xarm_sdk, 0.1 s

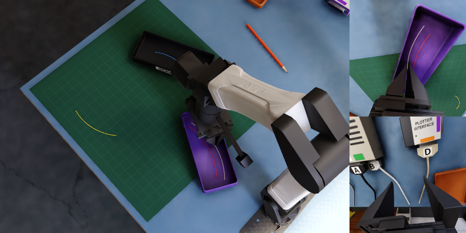R 397 -296 114, -3 -5 -100, -5 100 -5, 75. L 264 289 17, 1 -1 -100, 41 91 0, 4. Camera 97 587 1032, 25 -26 -93, -72 -69 0
right.set_servo_cartesian([397.2, -296.2, 113.5, -177.0, -2.1, -177.0])
right.set_gripper_position(850)
left.set_servo_cartesian([264.0, 289.0, 16.9, -179.8, 0.5, 156.1])
left.set_gripper_position(45)

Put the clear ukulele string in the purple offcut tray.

left.set_servo_cartesian([262.3, 289.4, 34.3, -179.7, 0.0, 156.1])
left.set_gripper_position(46)
